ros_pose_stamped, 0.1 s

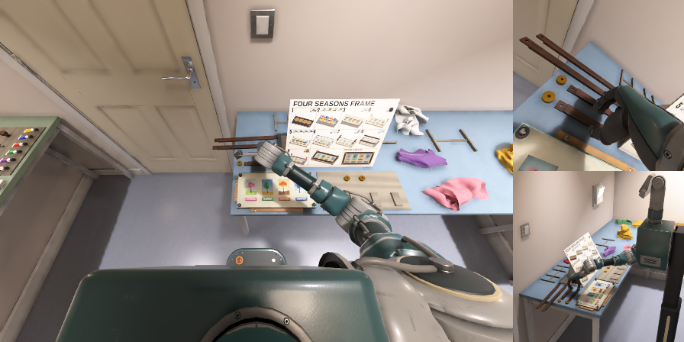R 533 -25 827, 1 0 -100, 100 0 1, 31, tips 14 24 124, 24 70 125, 6 70 126, -10 40 66, -21 39 60. Base. Head 0 62. Camera 118 -3 1495, 47 0 -88, 0 -100 0
pose: {position: {x: 0.5330, y: -0.0251, z: 0.8265}, orientation: {x: 0.708, y: 0.706, z: 0.004, w: 0.004}}
gripper: {position: 0.0307}
thumb: {thumb_x: 0.0145, thumb_y: 0.0241, thumb_z: 0.1244}
index: {index_x: 0.0237, index_y: 0.0699, index_z: 0.1254}
middle: {middle_x: 0.0062, middle_y: 0.0698, middle_z: 0.1256}
ring: {ring_x: -0.0100, ring_y: 0.0402, ring_z: 0.0659}
little: {little_x: -0.0215, little_y: 0.0388, little_z: 0.0598}
base: {forward: 0.0000, left: 0.0000, turn_left: 0.000}
head: {pan: 0.001, tilt: 1.081}

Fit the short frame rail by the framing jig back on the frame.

pose: {position: {x: 0.5328, y: -0.0230, z: 0.8201}, orientation: {x: 0.702, y: 0.712, z: 0.004, w: 0.003}}
gripper: {position: 0.0305}
thumb: {thumb_x: 0.0146, thumb_y: 0.0239, thumb_z: 0.1245}
index: {index_x: 0.0236, index_y: 0.0701, index_z: 0.1253}
ring: {ring_x: -0.0101, ring_y: 0.0403, ring_z: 0.0657}
little: {little_x: -0.0213, little_y: 0.0388, little_z: 0.0598}
base: {forward: -0.0001, left: -0.0002, turn_left: 0.000}
